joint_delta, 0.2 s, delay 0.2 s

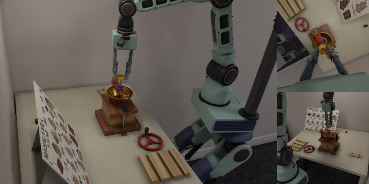R joints -22 15 -25 96 7 71 -93, 490 7 256, 0 0 -100, 100 -3 0, 34. Torso joints 303. Camera 648 1057 783, -19 -85 -50, -98 16 11

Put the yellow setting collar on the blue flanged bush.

R499503502510501487501492
